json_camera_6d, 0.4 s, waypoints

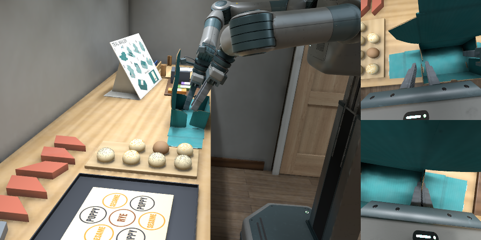R 27 -60 1413, -32 87 37, 6 -37 93, 2. L 56 -55 1185, -49 80 35, 5 -37 93, 30. Base. Camera 489, 5 -93 -37
{"right": {"position": [0.027, -0.060, 1.413], "rotation": [-0.944, -0.322, -0.067, 0.061, -0.371, 0.927], "gripper": 0.002}, "left": {"position": [0.056, -0.055, 1.185], "rotation": [-0.872, -0.469, -0.138, 0.053, -0.371, 0.927], "gripper": 0.030}, "base": [0.000, 0.000, 0.000]}

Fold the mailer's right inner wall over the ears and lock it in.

{"right": {"position": [0.027, -0.048, 1.420], "rotation": [-0.951, -0.303, -0.070, 0.052, -0.375, 0.926], "gripper": 0.000}, "left": {"position": [0.035, -0.006, 1.206], "rotation": [-0.870, -0.478, -0.121, 0.075, -0.370, 0.926], "gripper": 0.030}, "base": [0.000, 0.000, 0.000]}
